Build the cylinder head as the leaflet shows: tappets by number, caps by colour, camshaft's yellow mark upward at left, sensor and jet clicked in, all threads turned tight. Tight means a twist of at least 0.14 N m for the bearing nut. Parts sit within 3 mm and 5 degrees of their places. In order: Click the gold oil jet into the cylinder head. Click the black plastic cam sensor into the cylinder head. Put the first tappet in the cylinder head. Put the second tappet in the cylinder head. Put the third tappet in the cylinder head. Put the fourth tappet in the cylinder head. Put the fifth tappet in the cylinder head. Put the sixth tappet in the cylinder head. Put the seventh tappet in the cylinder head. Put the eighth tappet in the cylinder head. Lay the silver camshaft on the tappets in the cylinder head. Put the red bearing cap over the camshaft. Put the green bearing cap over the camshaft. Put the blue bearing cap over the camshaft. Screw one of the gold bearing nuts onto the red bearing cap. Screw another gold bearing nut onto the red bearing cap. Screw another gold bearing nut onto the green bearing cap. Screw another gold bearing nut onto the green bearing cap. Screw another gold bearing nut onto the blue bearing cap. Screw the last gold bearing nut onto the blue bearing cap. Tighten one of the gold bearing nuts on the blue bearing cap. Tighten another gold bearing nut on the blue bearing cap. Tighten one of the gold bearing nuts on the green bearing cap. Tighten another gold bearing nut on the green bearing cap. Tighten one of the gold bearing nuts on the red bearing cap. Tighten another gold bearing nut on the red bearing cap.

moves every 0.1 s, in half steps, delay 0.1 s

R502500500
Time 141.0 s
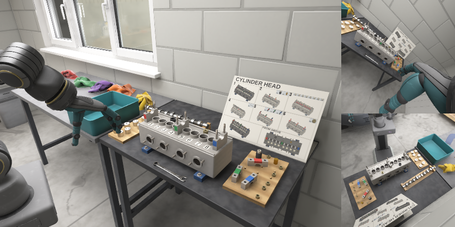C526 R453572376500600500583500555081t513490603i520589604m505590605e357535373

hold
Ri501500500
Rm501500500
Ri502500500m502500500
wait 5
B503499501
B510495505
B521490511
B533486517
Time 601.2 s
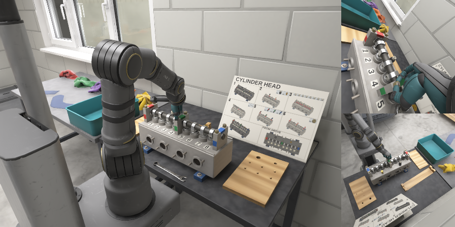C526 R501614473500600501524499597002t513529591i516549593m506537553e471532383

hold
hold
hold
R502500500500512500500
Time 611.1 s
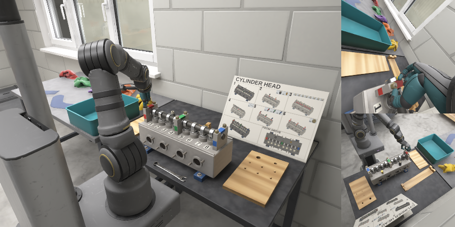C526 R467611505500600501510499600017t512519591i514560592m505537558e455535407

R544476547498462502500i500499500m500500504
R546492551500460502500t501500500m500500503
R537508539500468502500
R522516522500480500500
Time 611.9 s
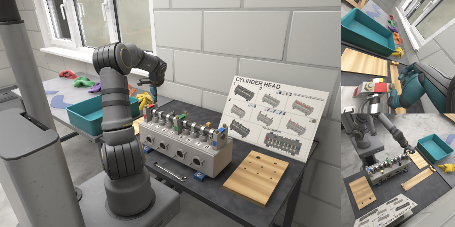C526 R475610515500600500483500598017t514519591i514559592m505537562e459539419

hold
hold
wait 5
R502506498500498500500t500505500i500495500
R504514498
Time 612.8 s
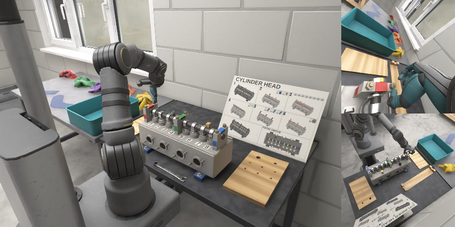C526 R475611514500600500482500598015t514520591i514558592m505537562e459539419

R504520500500496500500i500495500
R504518500i501495500
R502512500t501502500i501495500
R500506498i501495500
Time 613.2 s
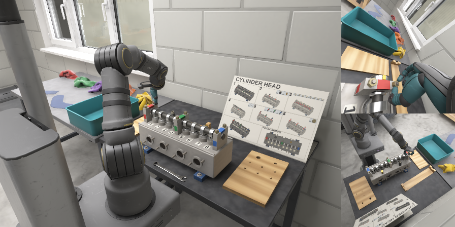C526 R476614514500600500481500598008t514524591i515552592m505537562e459540420

Rt500503500i500495500
Rt500503500i500499500
R502500500t500503500
Rt500499499i500499499
Rt501510494i502487493m500500499
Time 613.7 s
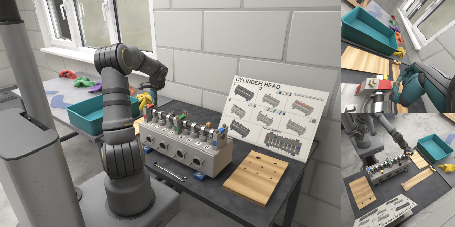C526 R475615514500600500481500598004t515527591i515550592m505537562e459540420

R502500498500498500500t503521486i505479484m500500497
Rt504527480i505474477
Rm500500497
Rt506527479i505473475m500500497
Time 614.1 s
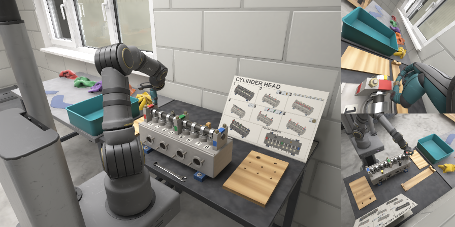C526 R475615514500600500480500598002t513528590i516549592m505537559e460540420

hold
Rm500500497
R506500500500502500500
R506500500500512500500
R506500500500524500500i507473474m500500498e480500495
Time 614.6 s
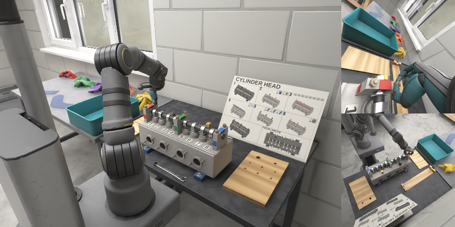C526 R475615514500600500480500598002t513529590i516549593m505537556e460540420

R506500500500532500500
R506500500500534500500
R506500500500534500500m500501499
R506500500500534500500
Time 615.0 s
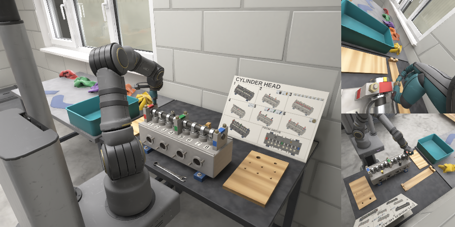C526 R475615514499600500498500600002t512529590i516549592m505537554e455540419

R506500500500534500500
R506500498500534500500
R506500498500534500500
R506500498500532498500
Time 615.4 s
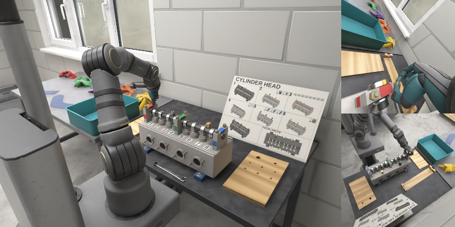C526 R475615514499600500518500598002t512529590i516549592m505538553e450540418

R506500498500526498500
R508500497500520500500
R504500500500496500500
R504500500500490500500t509527478
